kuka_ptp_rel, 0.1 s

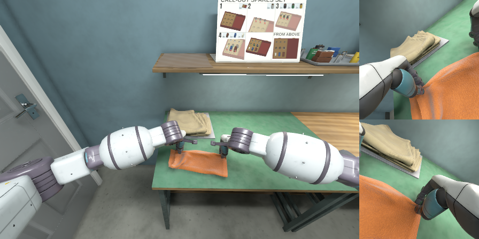R joints 87 56 -79 116 33 -74 78, 697 -237 806, -2 0 -100, 98 -21 -2, 1, tips 22 49 151, 30 70 154, 6 70 153. L joints 84 32 -74 105 30 -77 63, 734 -2 807, -1 0 -100, -99 14 1, 0, tips 21 -45 155, 30 -64 155, 5 -64 156. Torso joints 435. Base. Head 0 37. Camera 223 0 1403, 80 0 -60, 0 -100 0

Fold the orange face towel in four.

R: PTP_REL {A1 0.20, A2 0.12, A3 0.22, A4 0.28, A5 0.31, A6 -0.31, A7 -0.13}
R: GRIP(0.0)
R: SET_index({index_x -0.1, index_y -0.9, index_z 0.0})
R: SET_middle({middle_x -0.9, middle_y -1.0, middle_z 0.1})
L: PTP_REL {A1 0.18, A2 0.03, A3 0.20, A4 0.27, A5 0.24, A6 -0.36, A7 -0.07}
